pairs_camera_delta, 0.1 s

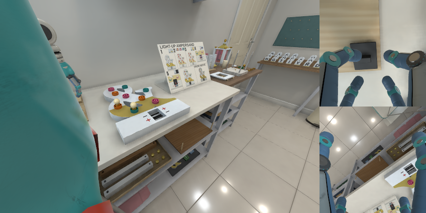R 186 -122 62, 0 83 56, -62 -44 65, 126, tips 0 -73 123, 72 0 123, 0 72 123, -72 0 123. L -372 -53 450, 0 82 57, 22 -56 80, 45, tips 0 29 123, 30 0 123, 0 -29 123, -29 0 123. Base. Head 52 34. Camera 318, 0 -83 -57

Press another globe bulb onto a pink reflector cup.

R: position x=+0 y=+0 z=+0 | L: position x=-57 y=+1 z=-1 rotation rx=+0.0 ry=+0.0 rz=+0.4 grip=+1 thumb thumb_x=+0 thumb_y=+0 thumb_z=+0 index index_x=+1 index_y=+0 index_z=-1 middle middle_x=+0 middle_y=+0 middle_z=-1 ring ring_x=+0 ring_y=+0 ring_z=+0 | head pan=-0.1 tilt=-0.2
